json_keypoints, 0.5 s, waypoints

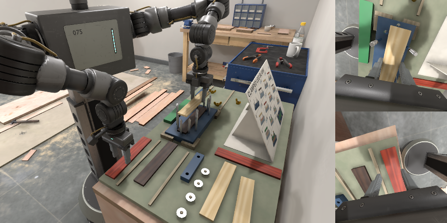R 417 -120 69, 0 0 -100, -97 -23 0, 53. L 425 307 154, 0 0 -100, 97 25 0, 44. Base. Camera 918 -343 600, -62 57 -54, 69 73 -2
{"right": {"points": [416.5, -119.8, 188.6, 452.2, -111.4, 68.6, 380.9, -128.3, 68.5]}, "left": {"points": [425.2, 307.1, 273.8, 456.2, 315.1, 153.8, 394.1, 299.3, 153.8]}, "base": [0.0, 0.0, 0.000]}

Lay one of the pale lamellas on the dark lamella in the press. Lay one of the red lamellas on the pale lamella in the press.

{"right": {"points": [405.6, -109.5, 174.0, 439.9, -98.8, 53.8, 369.6, -119.5, 54.2]}, "left": {"points": [422.5, 307.5, 246.3, 448.6, 314.8, 126.3, 396.1, 300.5, 126.3]}, "base": [0.3, 0.0, 0.000]}
